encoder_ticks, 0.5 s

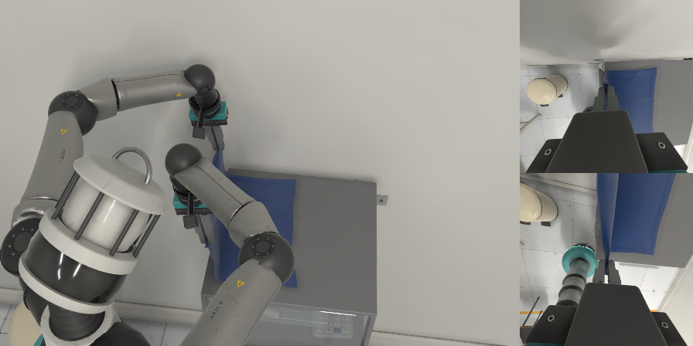R joints 98 -14 -93 78 -87 92 -137, 334 167 1022, 9 -9 -99, 75 -65 13, 5. L joints 110 55 -118 72 -80 72 -117, 512 378 1023, 19 3 -98, 75 -65 12, 4. Torso joints 279. Camera -63 -511 2070, 42 53 -74, 79 -61 1
3163,1888,992,2938,1062,3100,487,5,3300,2672,701,2862,1138,2871,719,4,279

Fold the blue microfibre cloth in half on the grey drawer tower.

3116,2012,935,2918,1003,3047,347,7,3206,2477,694,2751,1074,2754,851,0,279
